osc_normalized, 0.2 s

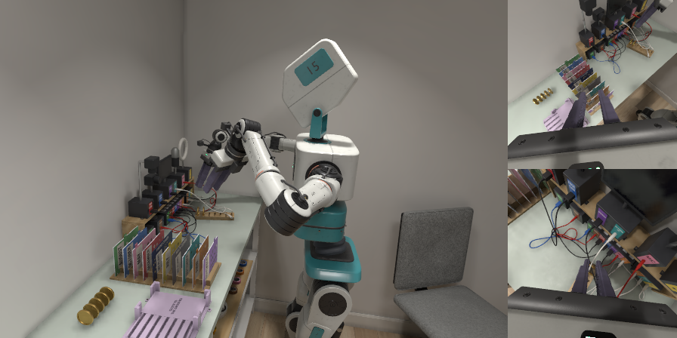R 596 -320 179, 33 22 -92, 56 -83 0, 16. L 408 213 370, 47 -33 -82, -57 -82 0, 30. Base. Camera 162 1278 767, 10 -95 -29, -99 -12 5

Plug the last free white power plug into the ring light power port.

[-0.091, -0.021, -0.023, -0.036, 0.047, 0.231, 0.71, 0.000, 0.000, 0.000, 0.000, 0.000, 0.000, 0.53, 0.000, 0.000, 0.000]
